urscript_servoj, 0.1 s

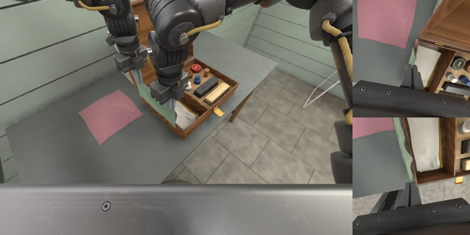R joints 118 -2 -101 109 -69 22 158, 405 19 213, 0 0 -100, 71 -71 -1, 2. L joints 119 17 -117 96 -70 26 -148, 540 152 213, -1 0 -100, 70 -71 -1, 2. Torso joints 701. Base. Head 0 57. Camera 120 0 583, 54 0 -84, 0 -100 0
servoj([2.0579, -0.0333, -1.7672, 1.9053, -1.1986, 0.3918, 2.7534]) # right
rq_move(250) # right
servoj([2.0700, 0.2931, -2.0343, 1.6803, -1.2161, 0.4477, -2.5800]) # left
rq_move(250) # left
set_torso([0.701])
set_base([0.000, 0.000, 0.0000])
set_head([0.0006, 0.9988])

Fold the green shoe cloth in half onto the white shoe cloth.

servoj([2.0606, 0.0054, -1.7864, 1.9026, -1.2082, 0.3925, 2.7147]) # right
rq_move(255) # right
servoj([2.0600, 0.2353, -2.0406, 1.5929, -1.2142, 0.4652, -2.6113]) # left
rq_move(253) # left
set_base([0.000, 0.000, -0.0005])
